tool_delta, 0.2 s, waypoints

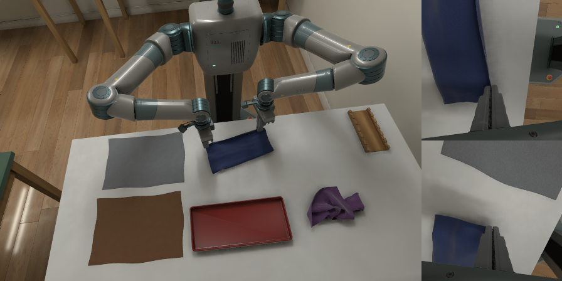R -82 1032 591, 0 100 0, -31 0 95, 2. L 168 1032 671, 0 100 0, -31 0 95, 2. Base. Camera 1934, -5 86 51, 100 6 0

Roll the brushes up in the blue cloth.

R500500500500500500498 L500500500500500500498 B500500500
